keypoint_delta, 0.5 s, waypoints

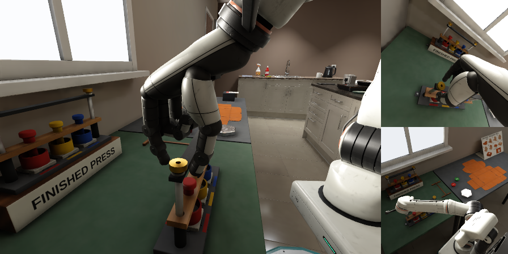R -18 148 268, 0 100 2, -85 -1 52, 23, tips 22 35 177, 22 98 178, 9 62 104, -14 58 93, -31 56 84. Base. Camera 337, 0 33 95, 100 0 0

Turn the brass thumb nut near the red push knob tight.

R501471491496499501504499497t500500500i500500500m500500500r500499501l501499501
